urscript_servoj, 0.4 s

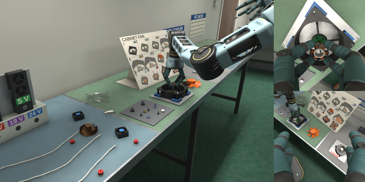R joints 49 75 -24 135 97 -62 89, 433 -146 387, 50 63 -60, 82 -56 9, 112, tips 19 -66 131, 19 66 131, -19 66 131, -19 -66 131. L joints 38 41 -39 91 -127 99 -95, 501 270 72, 0 0 -100, -57 -82 0, 16, tips 19 16 130, 19 -16 131, -19 -16 130, -19 16 130. Torso joints 780. Base. Camera -218 1015 462, 74 -54 -39, -59 -81 0
servoj([0.8592, 1.3117, -0.4181, 2.3605, 1.6975, -1.0847, 1.5570]) # right
rq_move(0) # right
set_thumb([0.019, -0.066, 0.131]) # right
set_index([0.019, 0.066, 0.131]) # right
set_middle([-0.019, 0.066, 0.131]) # right
set_ring([-0.019, -0.066, 0.131]) # right
servoj([0.6655, 0.7091, -0.6788, 1.5845, -2.2181, 1.7301, -1.6630]) # left
rq_move(219) # left
set_thumb([0.019, 0.016, 0.130]) # left
set_index([0.019, -0.016, 0.131]) # left
set_middle([-0.019, -0.016, 0.130]) # left
set_ring([-0.019, 0.016, 0.130]) # left
set_torso([0.780])
set_base([0.000, 0.000, 0.0000])

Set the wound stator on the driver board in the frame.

servoj([0.6376, 0.6988, -0.7034, 1.5448, -2.2412, 1.6652, -1.6775]) # left
rq_move(253) # left
set_thumb([0.019, 0.008, 0.127]) # left
set_index([0.019, -0.004, 0.126]) # left
set_middle([-0.019, -0.004, 0.125]) # left
set_ring([-0.019, 0.005, 0.126]) # left
set_base([0.000, 0.000, -0.0001])
